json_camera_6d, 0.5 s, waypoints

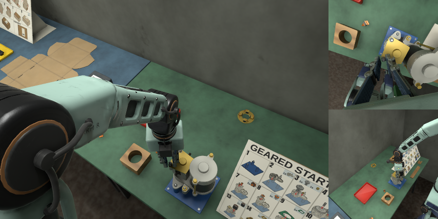R 17 163 749, 10 61 78, 100 -8 -6, 17. Base. Camera 1719, -10 -61 -79
{"arm": {"position": [0.017, 0.163, 0.749], "rotation": [-0.019, -0.787, 0.617, 0.995, -0.075, -0.065], "gripper": 0.017}, "base": [0.000, 0.000, 0.000]}

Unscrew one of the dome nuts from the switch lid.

{"arm": {"position": [0.017, 0.163, 0.749], "rotation": [0.914, -0.365, 0.177, 0.395, 0.701, -0.594], "gripper": 0.017}, "base": [0.000, 0.000, 0.000]}
